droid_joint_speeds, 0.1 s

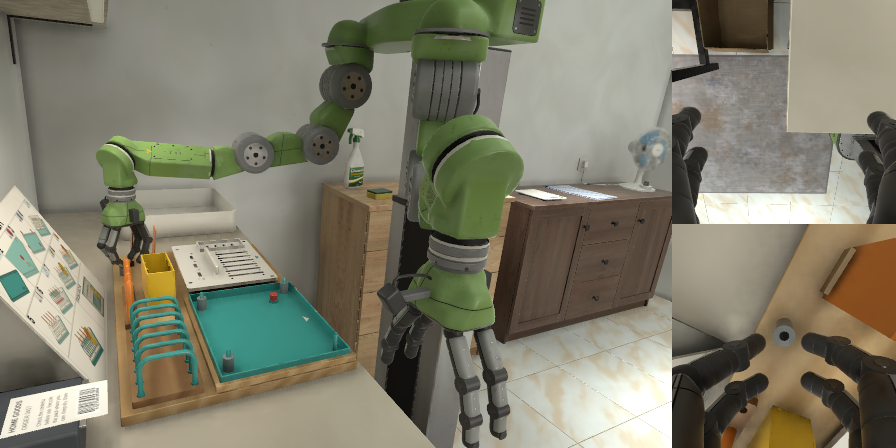R joints 6 25 44 25 142 115 -74, 628 -254 847, 0 0 -100, -87 -50 0, 27, tips 19 -21 146, 18 22 146, -18 22 146, -18 -22 146. L joints 55 -7 85 37 64 -152 99, 339 560 964, 0 0 -100, 0 -100 0, 126, tips 18 74 147, 18 -74 147, -18 -74 147, -18 74 147. Torso joints 706. Base. Camera 653 882 1274, -45 -85 -28, -89 45 7

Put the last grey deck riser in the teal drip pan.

[0.00, 0.03, -0.15, 0.02, 0.08, -0.15, 0.08, 0.79, 0.000, 0.000, 0.000, 0.000, 0.000, 0.000, 0.000, 0.000, 0.000, 0.000, 0.000, 0.000, 0.00, 0.00, 0.00, 0.00, 0.00, 0.00, 0.00, 0.00, 0.000, 0.000, 0.000, 0.000, 0.000, 0.000, 0.000, 0.000, 0.000, 0.000, 0.000, 0.000, -0.001, 0.000, 0.000, 0.00]
